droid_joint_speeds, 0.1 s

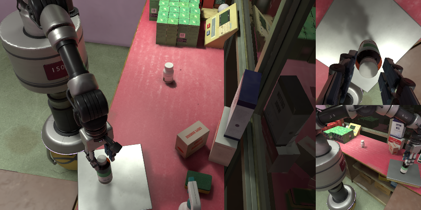R joints 8 67 50 0 63 -8, 670 -86 195, 0 0 -100, 0 -100 0, 45. Torso joints 177. Camera 1164 -260 1031, -52 41 -75, 59 81 4

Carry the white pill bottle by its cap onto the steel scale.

[0.00, -0.17, 0.02, 0.00, 0.14, 0.00, 0.43, 0.000]
